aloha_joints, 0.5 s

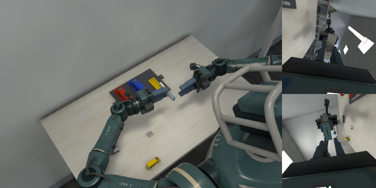R joints 66 61 -87 107 -2 44 -20, 415 -86 145, 1 100 -1, 1 -1 -100, 32. L joints 67 39 -84 91 -10 46 -11, 451 -23 146, -14 -99 0, 0 0 100, 24. Torso joints 257. Base. Camera -68 467 1124, 47 -34 -81, -59 -81 -1
[1.177, 0.673, -1.474, 1.587, -0.173, 0.802, -0.195, 0.22, 1.146, 1.073, -1.515, 1.861, -0.041, 0.772, -0.356, 0.29, 0.257, 0.000, 0.000, 0.000]

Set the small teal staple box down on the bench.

[1.177, 0.673, -1.474, 1.586, -0.173, 0.802, -0.195, 0.21, 1.147, 0.976, -1.513, 1.872, -0.060, 0.673, -0.340, 0.29, 0.257, 0.000, 0.000, 0.000]
